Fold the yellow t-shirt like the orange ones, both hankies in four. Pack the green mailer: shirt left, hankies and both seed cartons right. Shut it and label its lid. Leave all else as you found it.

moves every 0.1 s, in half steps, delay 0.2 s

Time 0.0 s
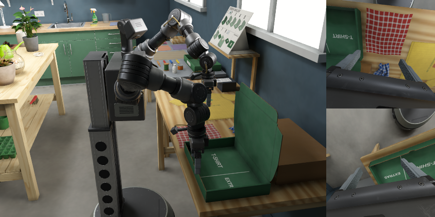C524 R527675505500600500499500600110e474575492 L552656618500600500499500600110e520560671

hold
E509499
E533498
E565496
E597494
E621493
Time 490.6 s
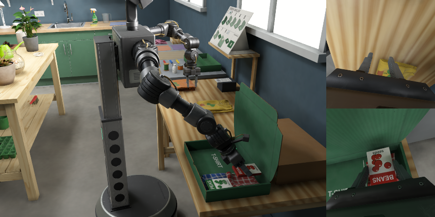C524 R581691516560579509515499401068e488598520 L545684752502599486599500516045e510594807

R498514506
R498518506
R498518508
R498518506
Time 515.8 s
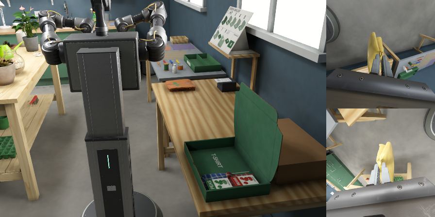C524 R427642757489590543493542410007e490556733 L393642760517590541507458590007e324563725

B437500497
B433501497
B431501497
B431501499
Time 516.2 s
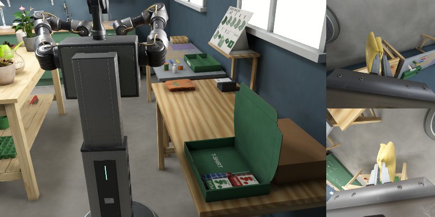C524 R429642728489590543493542410007e491556700 L395642730517590541507458590007e326563692

B431501500
B433501500
B437500500
R500500502 B440500501
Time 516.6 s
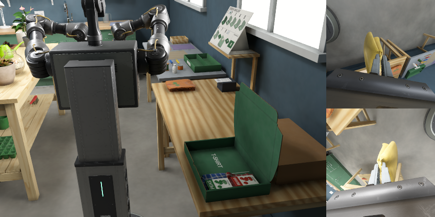C524 R431642697490590543493542410007e493556669 L396642700517590541507458590007e327563663

B445500500
B451501499
B456501500
B464500502
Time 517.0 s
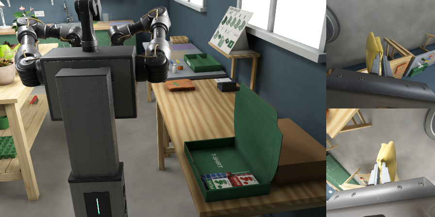C524 R431642674490590543493543410007e493556650 L397642676517590541507458590007e327563643

B473500503
B481500500
B489500499
B497500499
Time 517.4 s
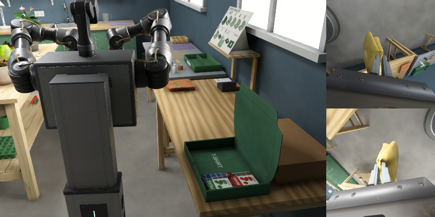C524 R431641656490590543493543410007e494556632 L397641659517590541507457590007e328563625

B501500495
B501500489
B500500481
B500500474
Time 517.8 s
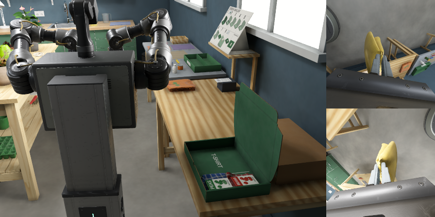C524 R433642656490590543492542410007e496556630 L399642658518590540508458590007e330563626

R504498496 L504498498 B500500467
B500500461
L502500502500502500500 B500500455
B500500449
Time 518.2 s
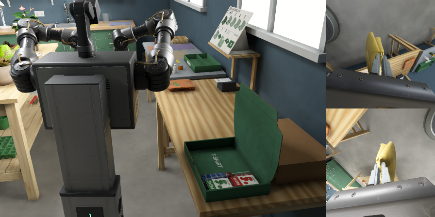C524 R442642654493590544485542411007e502556625 L409642660521590539515458589007e337563632

L502500498 B500500444
R502498498 B500500439
B500500435
B500500430
